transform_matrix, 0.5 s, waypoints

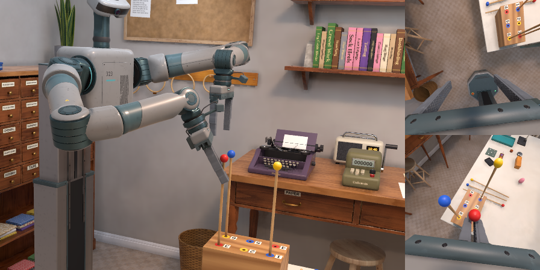R 663 -219 321, 47 17 -87, 34 -94 1, 7. L 509 118 404, 0 0 -100, 0 -100 0, 128. Camera 1140 -1491 705, -39 90 -19, 91 41 5
right matrix: 0.812 0.344 0.471 0.663 0.300 -0.939 0.167 -0.219 0.500 0.006 -0.866 0.321; gripper: 0.007
left matrix: 1.000 0.000 -0.002 0.509 0.000 -1.000 0.001 0.118 -0.002 -0.001 -1.000 0.404; gripper: 0.128

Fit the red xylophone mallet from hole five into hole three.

right matrix: 0.813 0.343 0.470 0.663 0.300 -0.939 0.167 -0.219 0.499 0.006 -0.867 0.321; gripper: 0.044
left matrix: 1.000 0.000 0.000 0.509 0.000 -1.000 0.001 0.118 0.000 -0.001 -1.000 0.404
